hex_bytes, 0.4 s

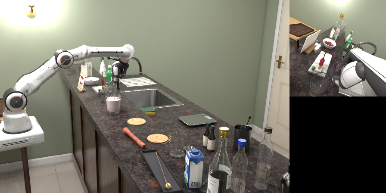R -207 579 2193, -18 98 2, -26 -7 96, 4, tips 22 48 177, 22 84 178, 9 62 106, -14 57 94, -30 56 84. Base. Camera 647, 0 29 96, 100 -1 0

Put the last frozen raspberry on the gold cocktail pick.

7C69376097B36F8992F93800800800800800800800800800800800800800800800800800800
